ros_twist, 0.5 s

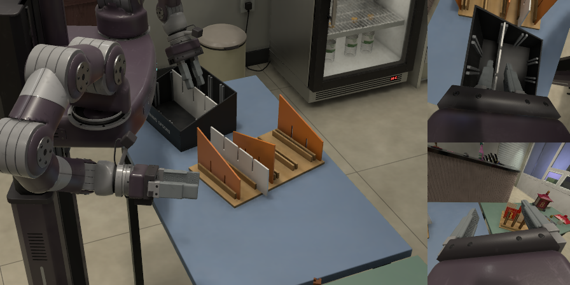R 255 -298 297, 100 -1 -7, 2 -91 41, 94. L 221 390 129, 34 -47 -81, -81 -59 0, 26. Base. Camera 336 -1413 1187, -3 82 -58, 100 3 0

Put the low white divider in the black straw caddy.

right_twist: {linear: {x: 0.000, y: 0.000, z: 0.000}, angular: {x: 0.00, y: 0.00, z: 0.00}}
right_gripper: {position: 0.094}
left_twist: {linear: {x: 0.074, y: -0.155, z: 0.071}, angular: {x: -0.05, y: -0.03, z: 0.02}}
left_gripper: {position: 0.026}
cmd_vel: {linear: {x: 0.000, y: 0.000}, angular: {z: 0.000}}
